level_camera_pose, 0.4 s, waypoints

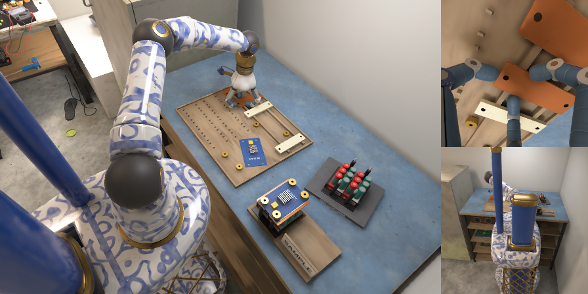R 91 729 779, -1 100 0, 84 1 55, 41, tips 0 -29 134, 25 13 133, -25 13 133. Base. Camera 1597, 1 79 61, 100 -2 0
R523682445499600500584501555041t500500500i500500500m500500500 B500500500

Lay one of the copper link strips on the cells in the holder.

R523678445499600500584501555026i495498497m505498497
